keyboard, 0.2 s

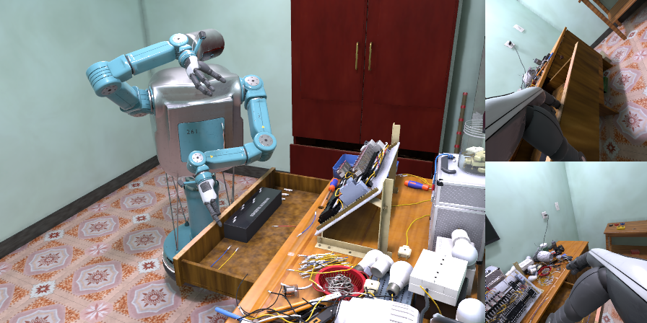R -101 300 1358, 78 59 -21, -29 5 -95, 96, tips 15 -12 123, 21 106 124, 4 106 125. L -135 767 1303, 31 94 -11, -22 18 96, 71, tips 15 12 123, 14 -104 124, 6 -43 75. Camera 1466, -2 39 92, 100 6 0

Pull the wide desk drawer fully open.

L> d7 r5 s6 k1 q1 x17
